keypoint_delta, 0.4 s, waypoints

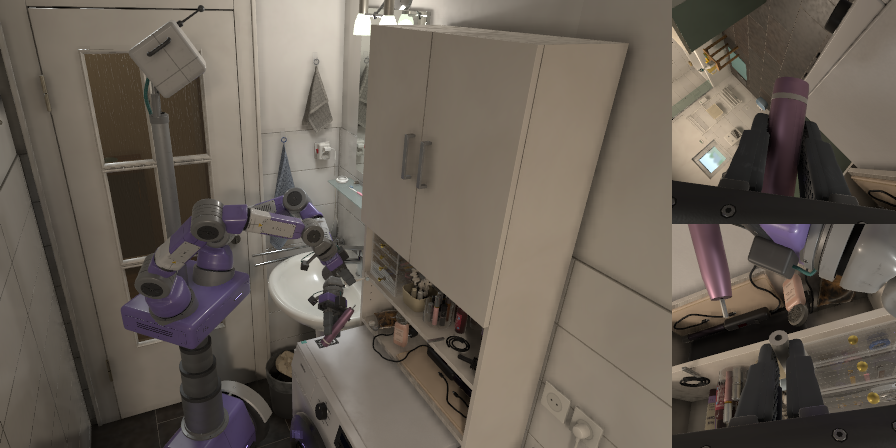R 65 823 1325, 56 82 13, -22 0 98, 11. L 12 984 1257, -1 54 -84, 72 59 37, 28. Camera 1163, 1 43 90, 100 -2 0

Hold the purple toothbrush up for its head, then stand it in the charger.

R490512496498500511503500489 L463464525430460478478484503
